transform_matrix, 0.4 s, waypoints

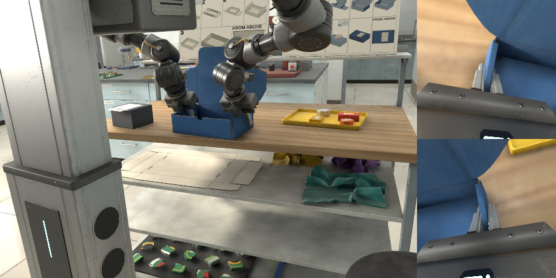R 537 -95 32, 57 -1 -82, 0 -100 1, 9. L 534 135 30, 56 1 -83, 1 -100 -1, 9. Base. Camera -507 -583 331, 81 50 -29, 51 -86 -5
right matrix: 0.819 -0.001 0.573 0.537 0.006 -1.000 -0.011 -0.095 0.573 0.013 -0.819 0.032; gripper: 0.009
left matrix: 0.831 0.007 0.557 0.534 -0.001 -1.000 0.014 0.135 0.557 -0.012 -0.831 0.030; gripper: 0.009
base: 0.000 0.000 0.000

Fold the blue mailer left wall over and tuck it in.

right matrix: 0.809 0.000 0.588 0.537 0.011 -1.000 -0.015 -0.094 0.588 0.019 -0.809 0.029; gripper: 0.006
left matrix: 0.810 -0.001 0.587 0.536 -0.011 -1.000 0.014 0.136 0.587 -0.018 -0.810 0.027; gripper: 0.007
base: 0.055 0.000 0.001
